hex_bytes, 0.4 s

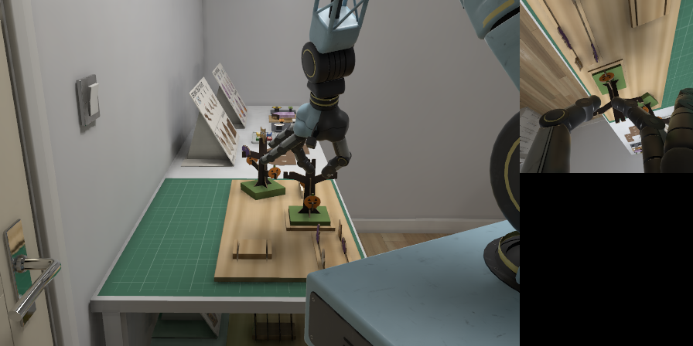R 137 350 1068, 1 93 37, -92 -14 37, 17, tips 0 -22 176, 30 122 160, 0 19 178, -30 125 157. Camera 538, 0 32 95, 100 0 0

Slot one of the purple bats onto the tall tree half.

A29705A9A6597D43CFE2D800800800800800800800800800800800800
